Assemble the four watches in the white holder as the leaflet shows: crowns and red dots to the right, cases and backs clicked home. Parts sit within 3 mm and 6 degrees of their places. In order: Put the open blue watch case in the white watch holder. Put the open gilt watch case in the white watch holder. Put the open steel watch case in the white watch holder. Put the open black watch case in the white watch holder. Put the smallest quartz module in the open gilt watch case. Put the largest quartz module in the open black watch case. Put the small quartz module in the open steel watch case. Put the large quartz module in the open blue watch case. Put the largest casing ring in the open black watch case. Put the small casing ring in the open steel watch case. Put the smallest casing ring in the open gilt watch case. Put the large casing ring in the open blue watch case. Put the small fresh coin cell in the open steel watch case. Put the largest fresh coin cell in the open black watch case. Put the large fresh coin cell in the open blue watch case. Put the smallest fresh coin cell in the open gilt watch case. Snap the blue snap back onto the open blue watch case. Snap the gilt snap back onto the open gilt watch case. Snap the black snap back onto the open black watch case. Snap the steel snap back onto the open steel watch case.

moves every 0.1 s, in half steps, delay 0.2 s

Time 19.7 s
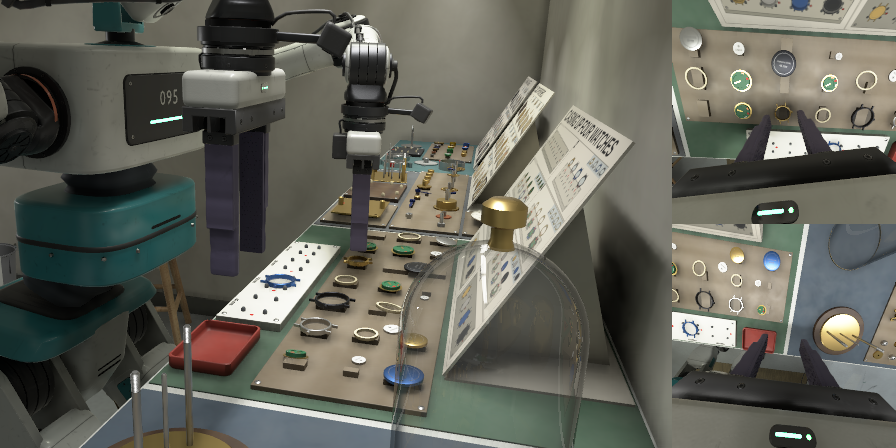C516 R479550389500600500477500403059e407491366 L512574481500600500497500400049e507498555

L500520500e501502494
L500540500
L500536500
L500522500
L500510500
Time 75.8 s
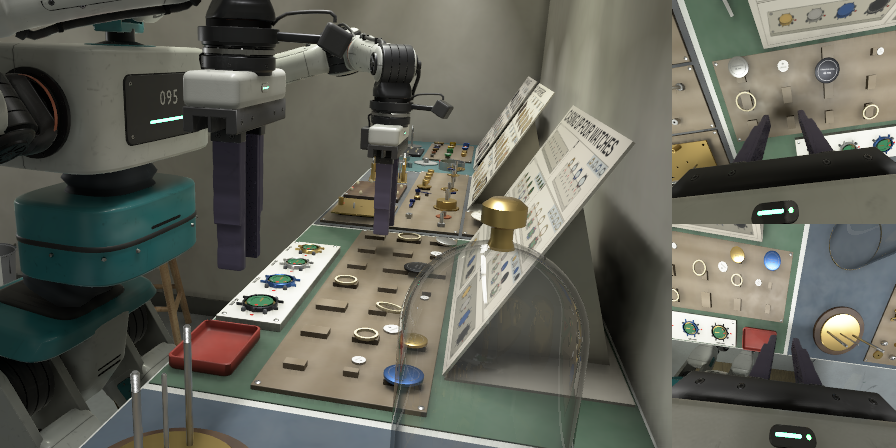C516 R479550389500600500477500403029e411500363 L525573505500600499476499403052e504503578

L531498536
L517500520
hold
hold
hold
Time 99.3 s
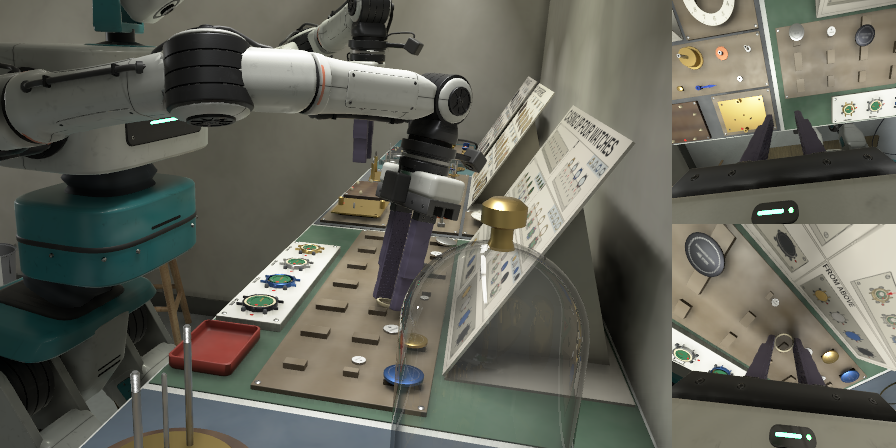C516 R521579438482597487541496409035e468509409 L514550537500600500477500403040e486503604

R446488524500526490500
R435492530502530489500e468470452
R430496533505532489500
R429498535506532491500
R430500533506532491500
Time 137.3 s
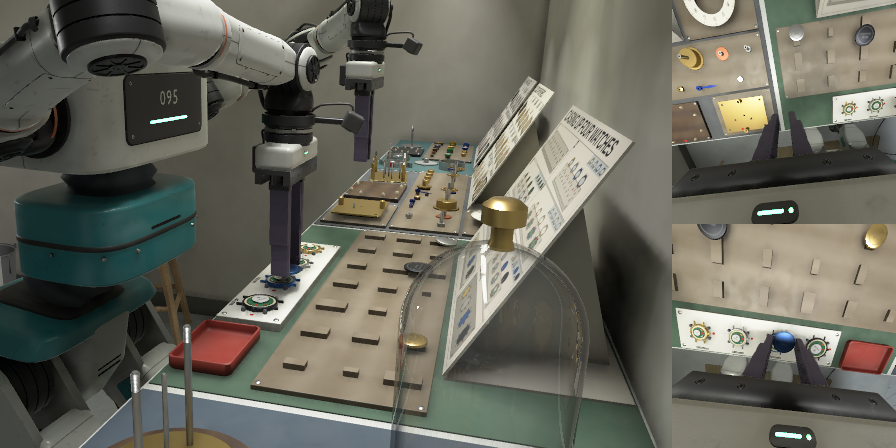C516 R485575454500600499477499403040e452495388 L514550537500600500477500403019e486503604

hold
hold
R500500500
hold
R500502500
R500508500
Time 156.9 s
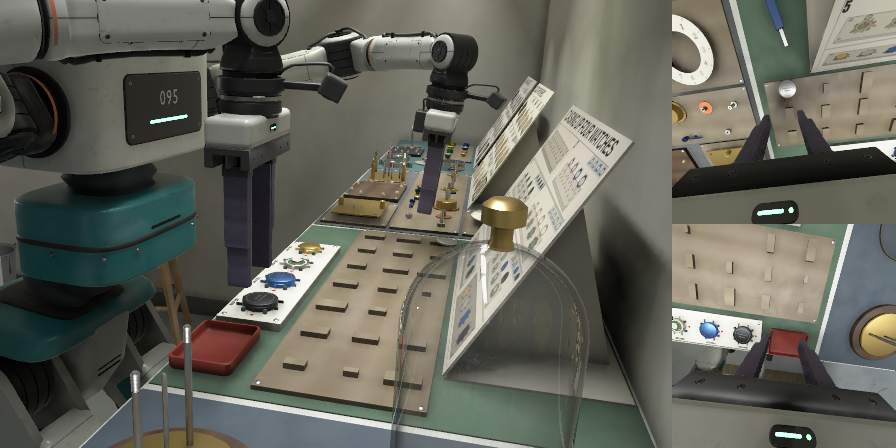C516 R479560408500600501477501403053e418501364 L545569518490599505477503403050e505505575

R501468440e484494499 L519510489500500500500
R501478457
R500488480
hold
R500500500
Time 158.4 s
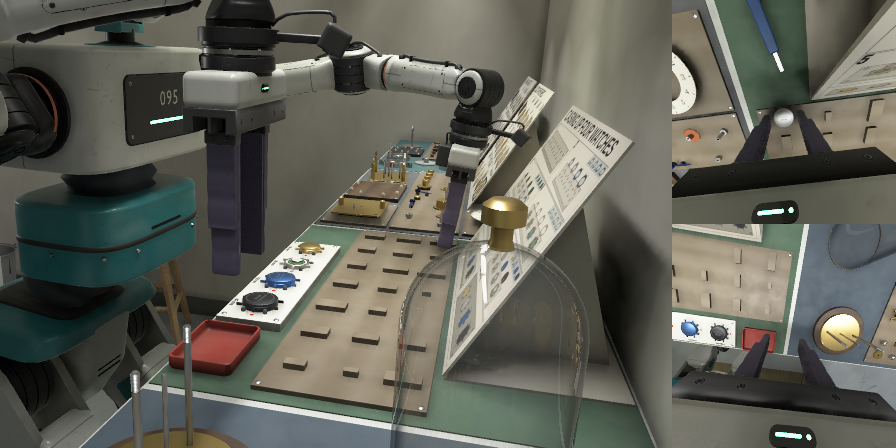C516 R479550389500600500477500403053e411501363 L552581514488599506477503403050e509511566

hold
hold
hold
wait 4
L500482500
L496464498
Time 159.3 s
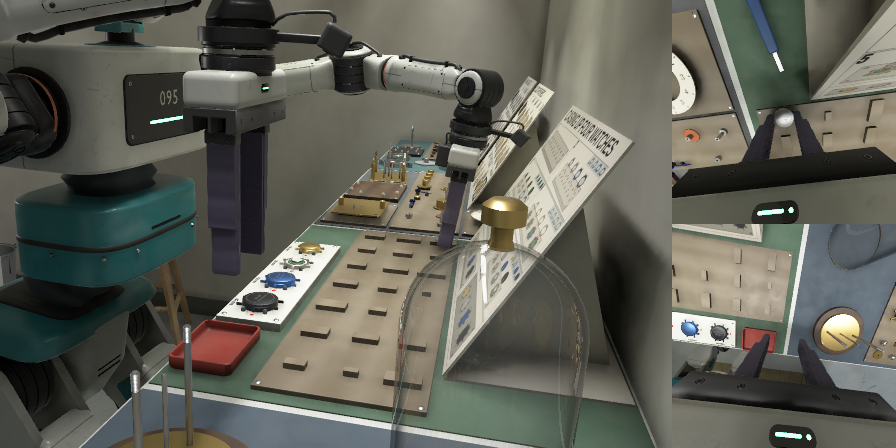C516 R479550389500600500477500403053e411501363 L552581514488599506477503403037e509511566

L479468485499500498500
L458484473
L439492463499500498500
L423494455498500497500
L416496450498500497500e494480505
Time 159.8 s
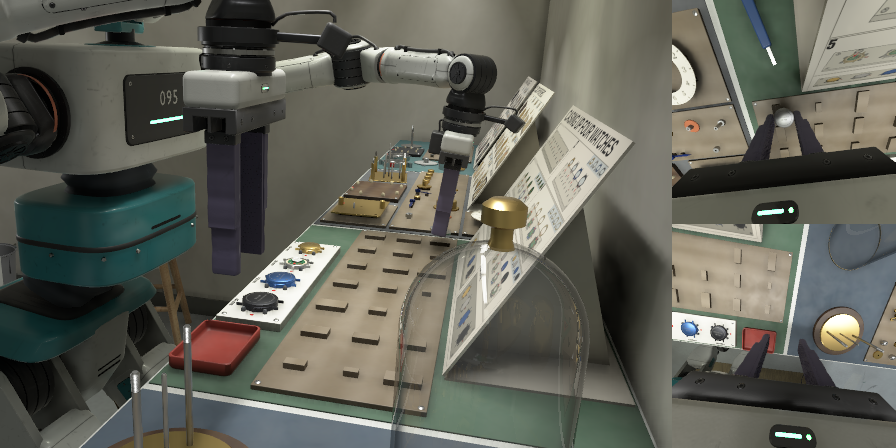C516 R479550389500600500477500403053e411501363 L547576511490599505477503403037e508508567

L418498448498500497500e496482495
L419500450498500497500e500490490
L418500448e501488482
L418500448497500500500
L416500450498500497500
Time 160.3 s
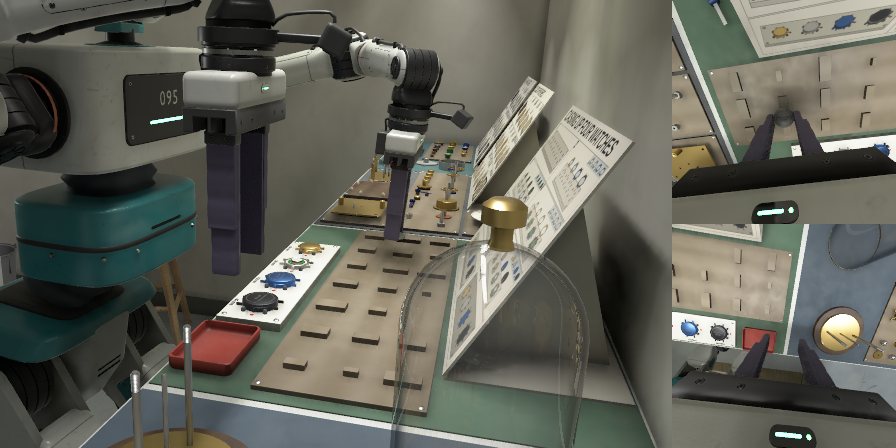C516 R479550389500600500477500403053e411501363 L525575498494600504477502403037e507504567

L418500451498500497500
L419500450496500498500
L424500454496500498500
L429500457498500497500
L445502466e497484458
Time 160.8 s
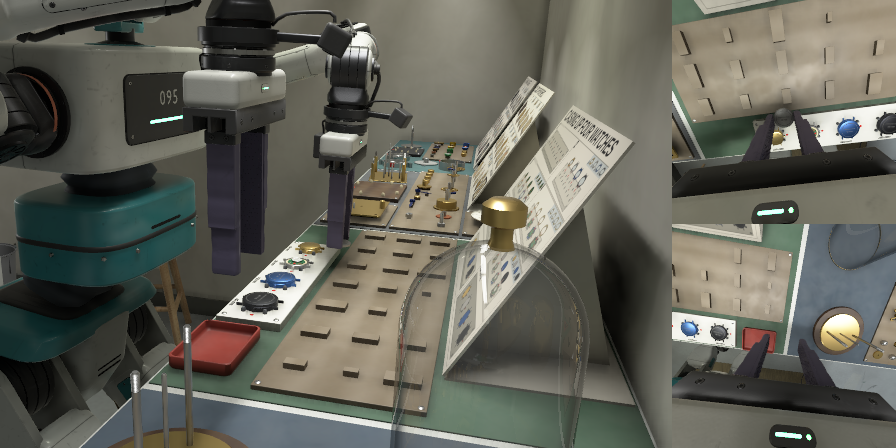C516 R479550389500600500477500403053e411501363 L502575484498600502477501403037e508501558

L462504475499502498500
L481508487
L493510498
L500508500
hold
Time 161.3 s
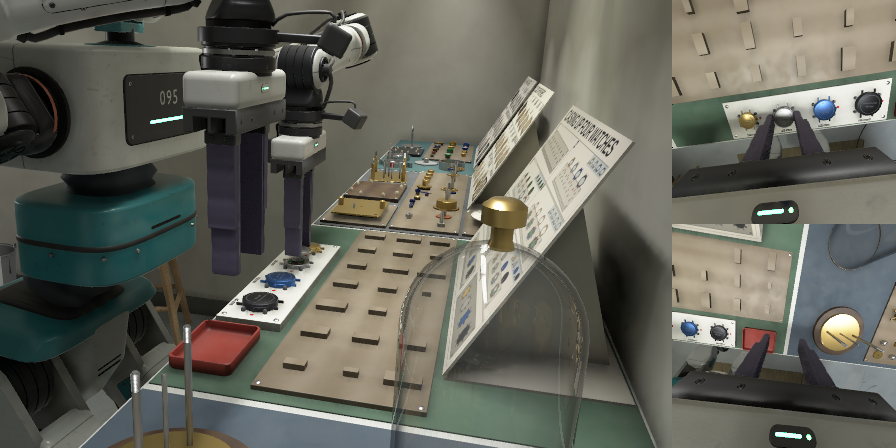C516 R479550389500600500477500403053e411501363 L488576476500600501476501403037e507497548

hold
hold
L501508502
L500514500
L500516500
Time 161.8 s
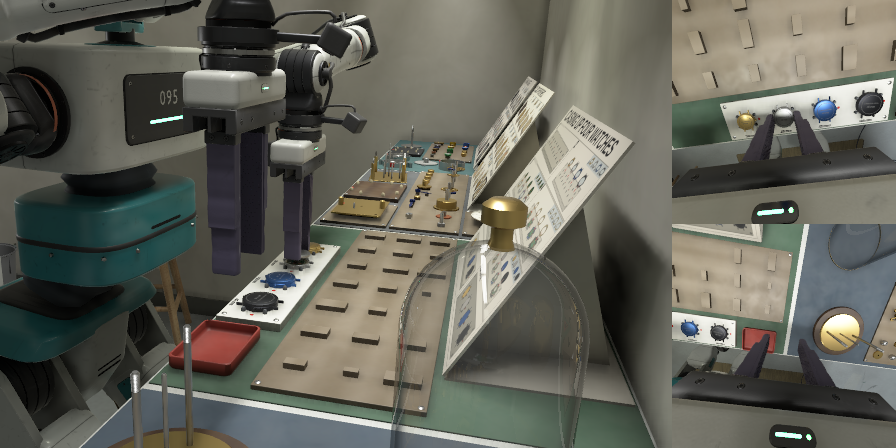C516 R479550389500600500477500403053e411501363 L488577476500600500476500403037e507498548

L500514500
L500512500
L500514500
hold
L500512500498500501500
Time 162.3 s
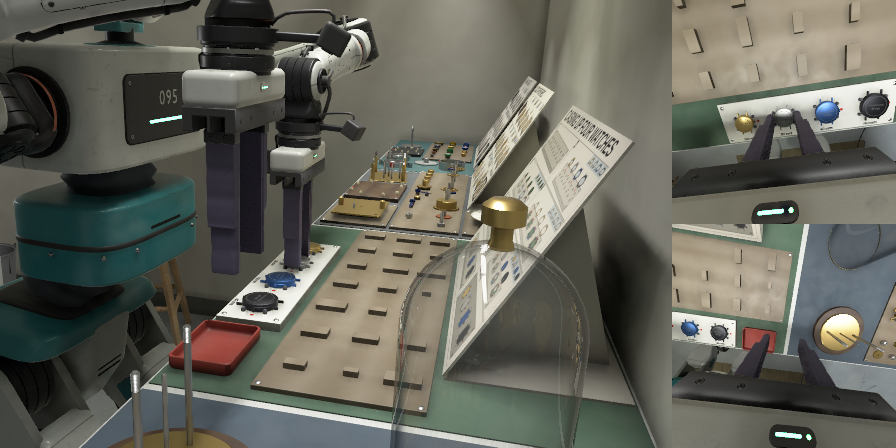C516 R479550389500600500477500403053e411501363 L488579476501600501477501403037e508499547

L500506500
L500500500
L500498500
hold
hold
L500496500
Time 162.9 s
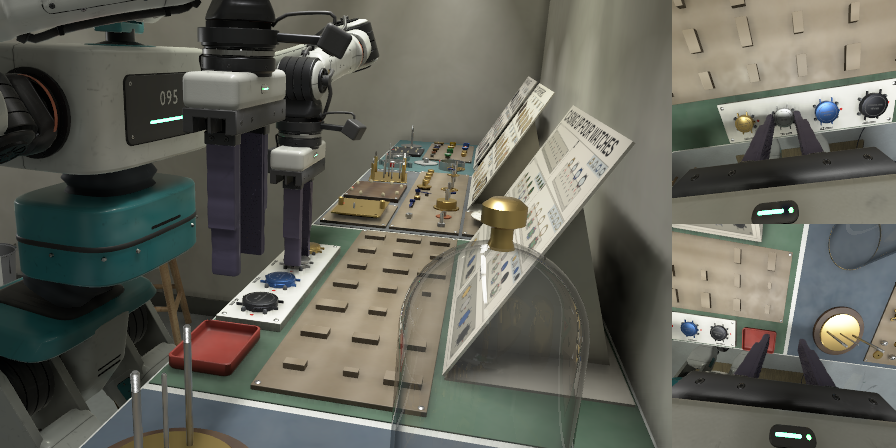C516 R479550389500600500477500403053e411501363 L489579476500600500477500403037e508500548

hold
L500502500
L500510500
L500516500
L500518500
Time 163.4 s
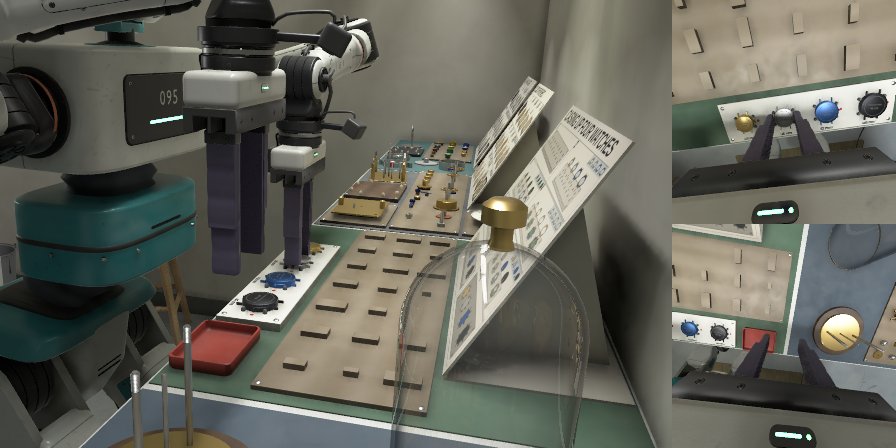C516 R479550389500600500477500403053e411501363 L489579476500600500477500403037e508499548

L500520500
L500518500
L500506500
L500498500
L500496500
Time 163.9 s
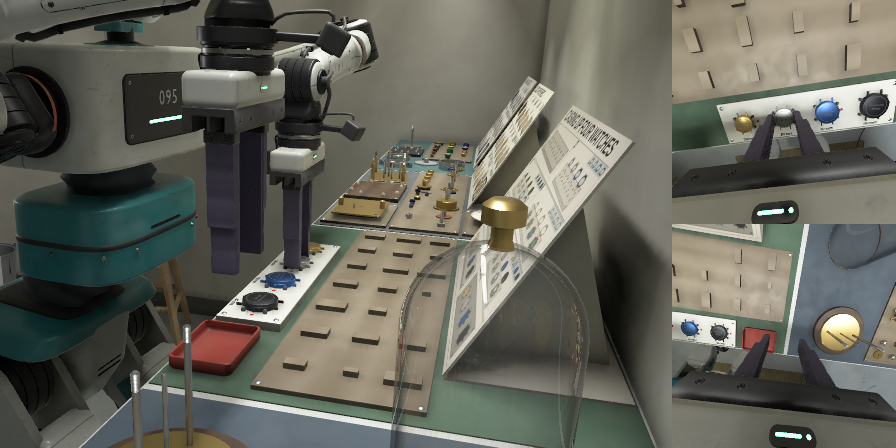C516 R479550389500600500477500403053e411501363 L488580476500600500477500403037e508500548

hold
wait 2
L500498500500500500510
R500500500
hold
L500500500
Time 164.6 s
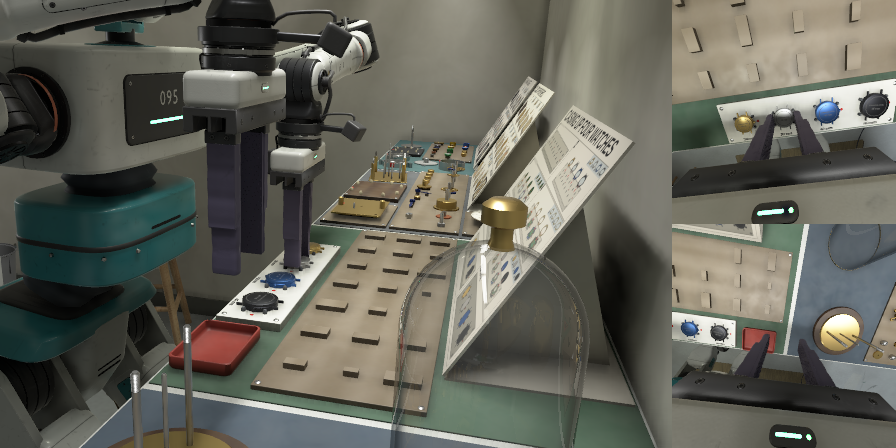C516 R479550389500600500477500403053e411501363 L488580476500600500477500403037e508500548

hold
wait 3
L500486500
L502472503500500500540
L507458517500500500540
L512448533500500500540e489474543
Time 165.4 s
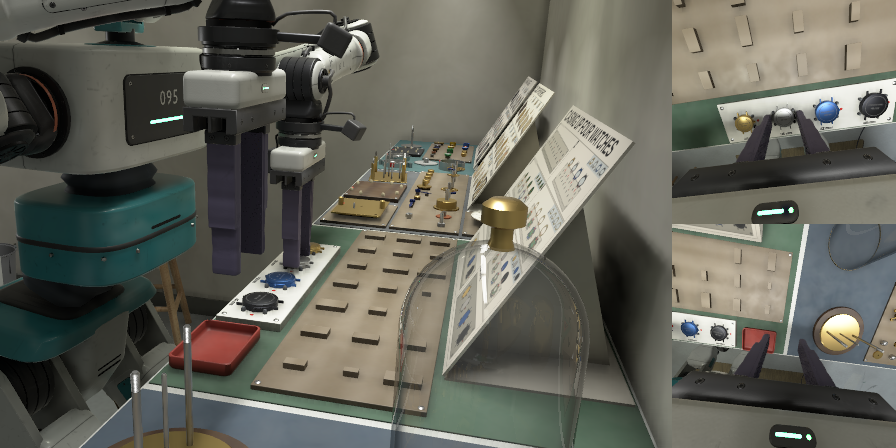C516 R479550389500600500477500403053e411501363 L488578476500600500477500403047e508500548

L516444553500500500533e485474558
L520446562e485482568
L521446564
L520444557
L516454545
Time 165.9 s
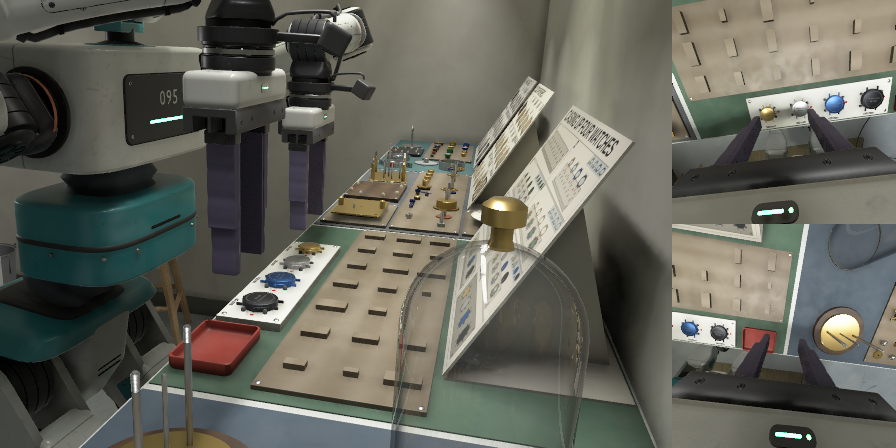C516 R479550389500600500477500403053e411501363 L492565487500600499477499403087e505494561

L511468532
L506484515
L501496504
L500500500
hold
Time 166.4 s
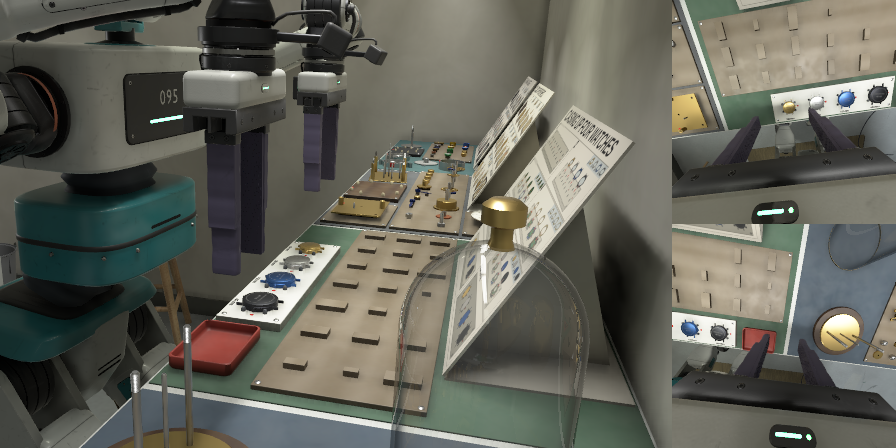C516 R479550389500600500477500403053e411501363 L496554498500600499477499403090e502492573

L500502500500498500462
L499506496500488500500
L497510490500476500500
L495512486500468500500
L494516485500466500500
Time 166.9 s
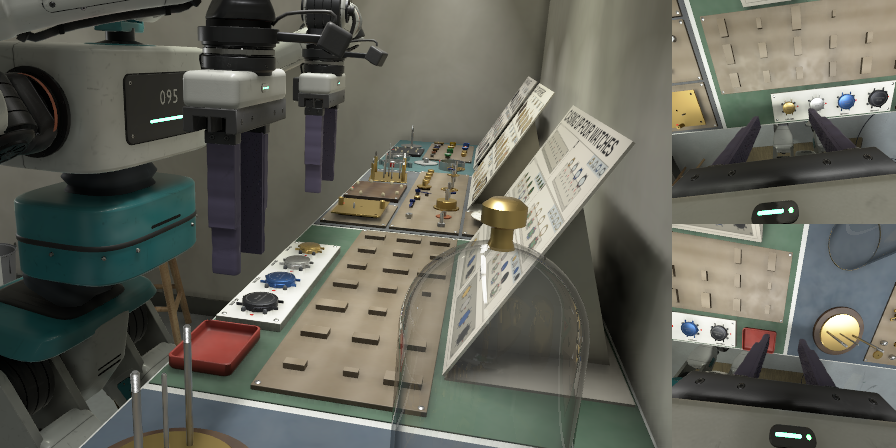C516 R479550389500600500477500403053e411501363 L496555497500600500483500401089e502492572

L494518482500466500500
L493518480500464500500e499488481
L494516482500464500500
L493516483500466500500
L493518483500464500500
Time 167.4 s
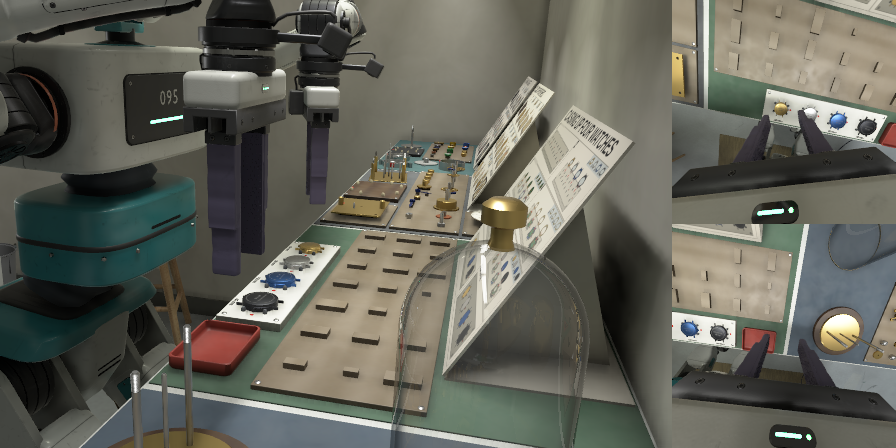C516 R479550389500600500477500403053e411501363 L494559492500600500517500401052e502490567

L494518482500464500500
L494516482498466501500
L494516482498466501500
L495518484499464498500
L494518482499464498500
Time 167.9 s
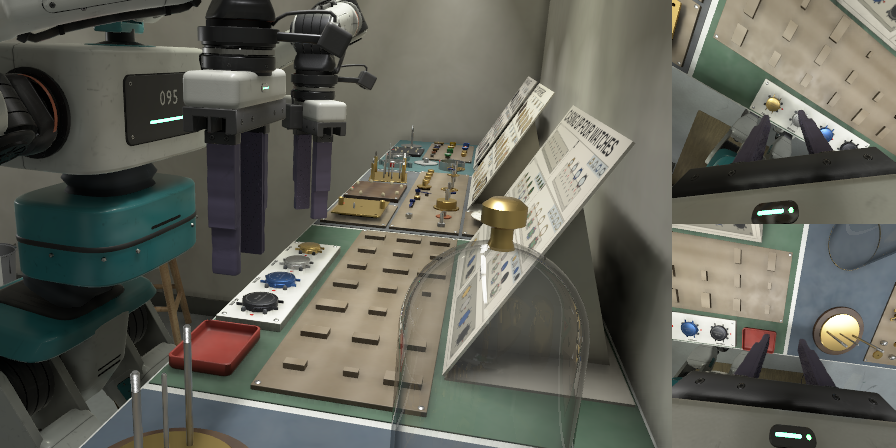C516 R479550389500600500477500403053e411501363 L492564487500600500549501413052e502489562

L494516482500464500500e496488478
L494516482500464500500
L494516482500466500500
L493516483500466500500
L493516483498464501500
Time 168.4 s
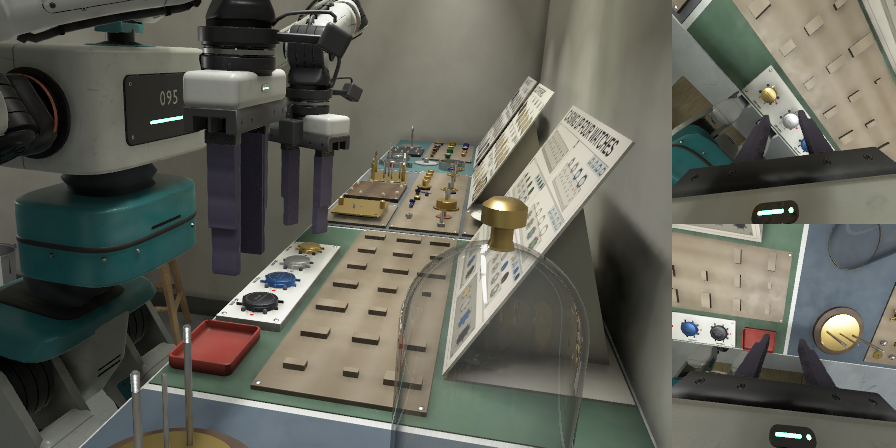C516 R479550389500600500477500403053e411501363 L491569482500600501576500435052e502487556

L494518482499464498500
L493518483500466500500e492486476
L494514485500468500500e468450469
L496510488500472500500e447426464
L499506491499478498500e445432466
